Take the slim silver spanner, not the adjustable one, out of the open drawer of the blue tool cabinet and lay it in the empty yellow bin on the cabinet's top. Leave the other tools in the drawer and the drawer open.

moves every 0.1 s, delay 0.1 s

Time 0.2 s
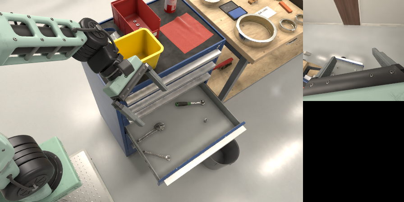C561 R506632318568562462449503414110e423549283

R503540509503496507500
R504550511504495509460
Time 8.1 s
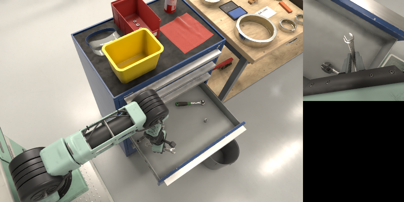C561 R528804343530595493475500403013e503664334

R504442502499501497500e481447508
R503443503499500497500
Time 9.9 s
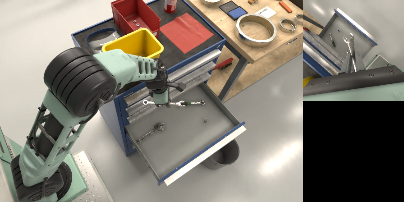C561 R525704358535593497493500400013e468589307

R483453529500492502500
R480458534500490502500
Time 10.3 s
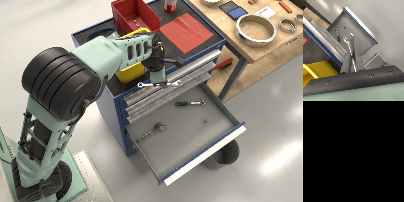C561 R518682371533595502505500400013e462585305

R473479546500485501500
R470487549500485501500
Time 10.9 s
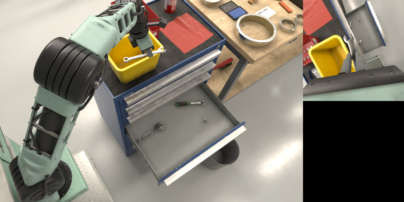C561 R503672400528595511536500407013e464590316

R475504540500488500500
R481503530500491501500
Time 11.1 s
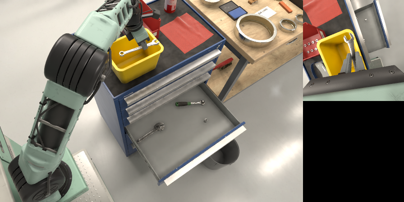C561 R497673410527595513546500411013e465594322

R485502521500494501500
R492500511501497500500
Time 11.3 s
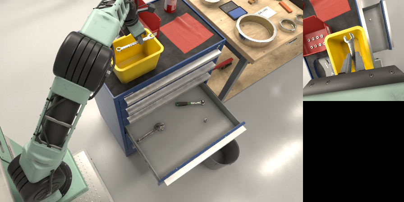C561 R493674417525596515552500414013e467597326

hold
hold
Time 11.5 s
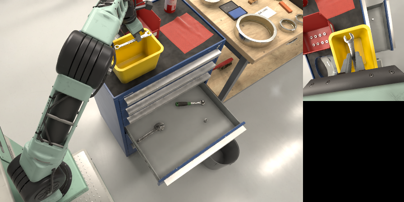C561 R491675420524596516554500416013e467598328

R499499499
hold
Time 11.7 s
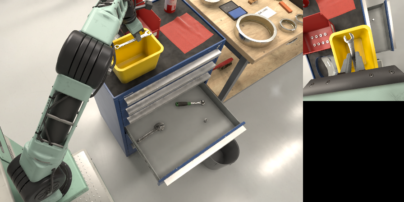C561 R491675420525596516554500416013e467598328

hold
hold
R498498499
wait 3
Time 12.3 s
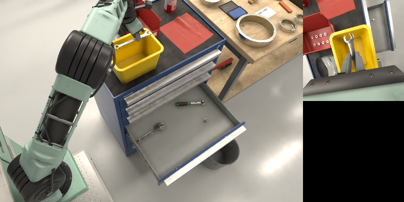C561 R491675420525596516554500416013e466598328

R498514500500499500500
R497530500
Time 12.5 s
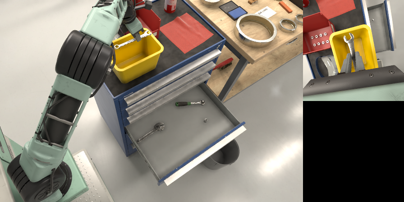C561 R491675420525596516554500416013e466598328

R496543500500499500500
R496546500500499500500
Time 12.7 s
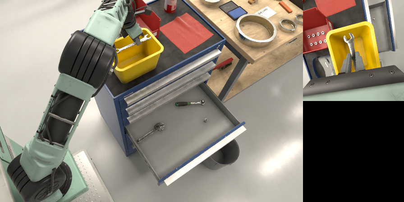C561 R491683420524596516555500416013e467599329

R497549500
R499548500
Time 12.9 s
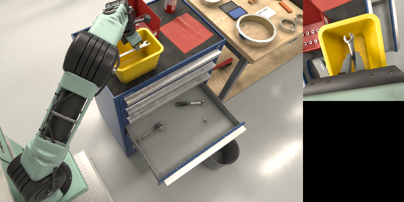C561 R490693420524596516555500417013e468602332

R499546499
R498542499
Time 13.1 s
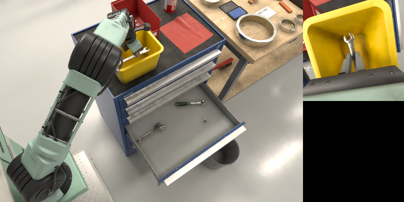C561 R490703420524596516555500417013e470606335

R499534499
R499526500
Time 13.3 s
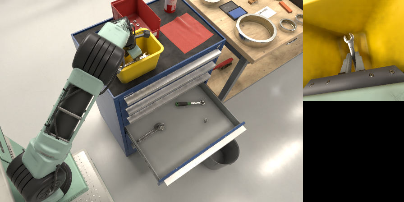C561 R490710420524596516555500417013e471609338

R499517500
R499513499
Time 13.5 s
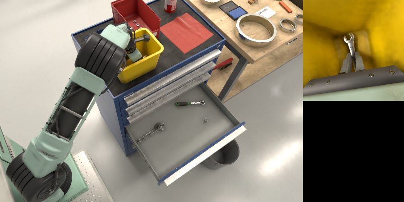C561 R490716420524596516555500417013e471611340

R499507499
hold
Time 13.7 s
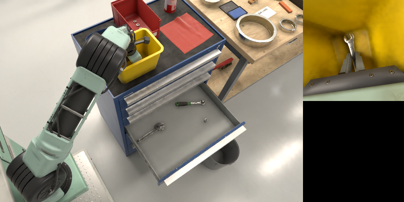C561 R490719420524596516555500417013e472613341

hold
hold
R499498500500500500529
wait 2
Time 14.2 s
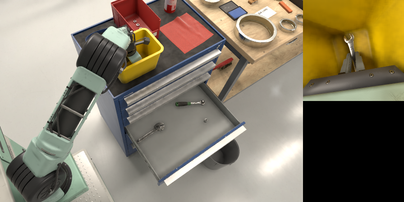C561 R490719420524596516555500417013e472613341

R499499499
hold
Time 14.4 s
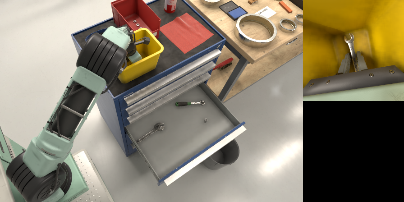C561 R490719420524596516555500417037e472613341

hold
R499492500
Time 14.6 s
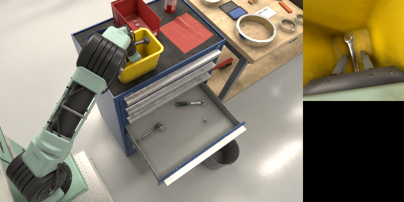C561 R490719420524596516555500417042e472613341

R499479500
R499464500
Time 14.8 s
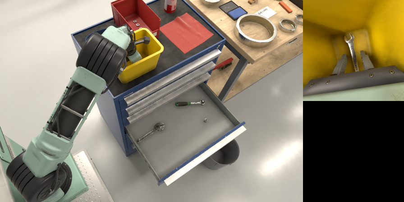C561 R490718420524596516555500417042e472613341

R500453499
R499447499
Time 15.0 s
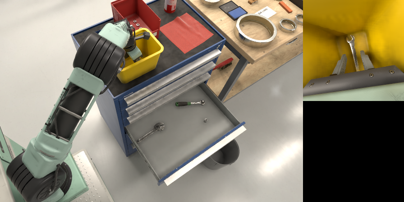C561 R490710420524596516555500417042e471610339

R499447499
R499446500
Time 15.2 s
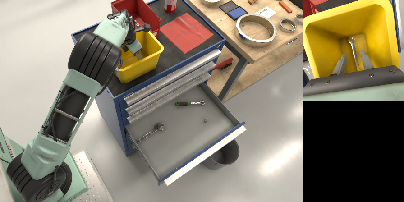C561 R490701420524596516555500417042e470606335

R499447500
R497446498
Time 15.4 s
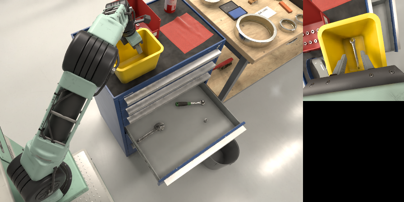C561 R490688420524596516555500417042e468602332

R494447495
R488453491
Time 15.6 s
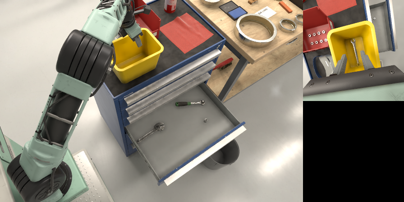C561 R490677420524596516555500417042e466599329

R481462488
R480472487
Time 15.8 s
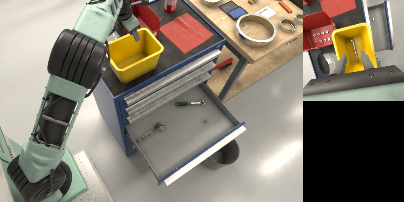C561 R487668418524596516555500417042e464595326

R482481488
R488490491
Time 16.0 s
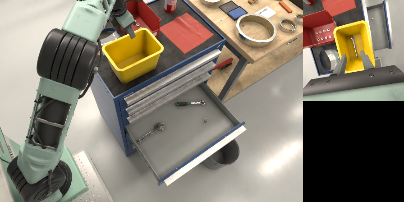C561 R483663415524596516555500417042e460592323

hold
R498499499
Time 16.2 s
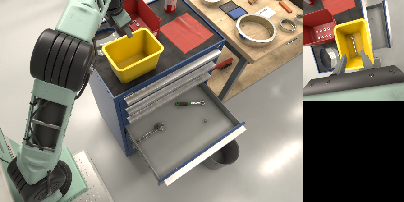C561 R481661414524596516555500417042e459590321

hold
hold
